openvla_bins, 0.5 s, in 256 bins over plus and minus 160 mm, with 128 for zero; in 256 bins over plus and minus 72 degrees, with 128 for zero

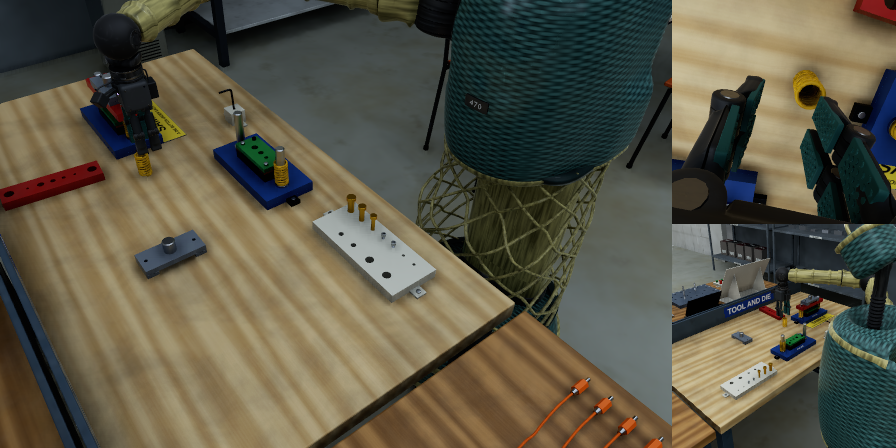R -417 -186 1260, 0 74 67, -51 -57 64, 43. Base. Camera 1632, 1 -74 -67

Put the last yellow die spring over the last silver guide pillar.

101 129 135 128 128 129 98 128 128 128
